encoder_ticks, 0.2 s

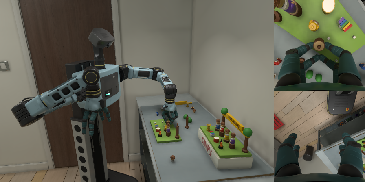R joints 118 102 -87 134 -71 115 127, 279 -370 270, 0 0 -100, 0 100 0, 112, tips 19 -66 131, 19 66 131, -19 66 131, -19 -66 131. L joints 79 44 -90 105 80 -84 40, 459 153 71, 1 0 -100, -94 35 -1, 22, tips 19 18 130, 19 -20 131, -19 -6 126, -19 6 126. Torso joints 676. Base. Camera 762 -957 652, -41 86 -30, 91 42 -5
3392,3206,1058,3577,1236,3361,3490,112,19,-66,131,19,66,131,-19,66,131,-19,-66,131,2950,2547,1025,3237,2957,1090,2508,22,19,18,130,19,-20,131,-19,-6,126,-19,6,126,676,0,0,2048

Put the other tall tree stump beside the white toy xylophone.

3392,3205,1058,3577,1235,3361,3490,112,19,-66,131,19,66,131,-19,66,131,-19,-66,131,2934,2581,1020,3306,2946,1087,2584,7,19,3,125,19,4,121,-19,2,123,-19,-2,123,676,0,0,2048
